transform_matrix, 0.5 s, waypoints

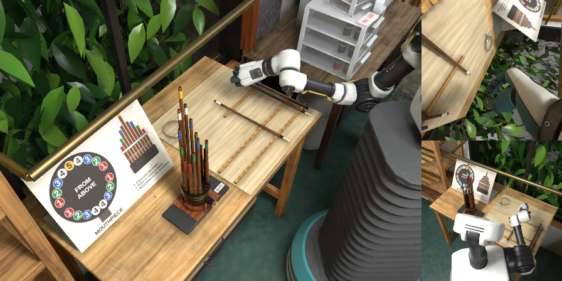R 521 -411 162, 32 -75 -58, 87 47 -13, 13, tips 15 32 124, 24 61 125, 7 61 126, -10 40 66, -22 39 60. Base. Camera 662 725 1136, -2 -65 -76, -100 3 0
matrix: -0.370 0.873 0.317 0.521 0.461 0.469 -0.754 -0.411 -0.807 -0.133 -0.575 0.162; gripper: 0.013; thumb: 0.015 0.032 0.124; index: 0.024 0.061 0.125; middle: 0.007 0.061 0.126; ring: -0.010 0.040 0.066; little: -0.022 0.039 0.060
base: 0.000 0.000 0.000

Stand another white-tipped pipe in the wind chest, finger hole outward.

matrix: -0.619 0.736 0.275 0.544 0.656 0.676 -0.335 -0.398 -0.433 -0.027 -0.901 0.123; little: -0.021 0.039 0.060
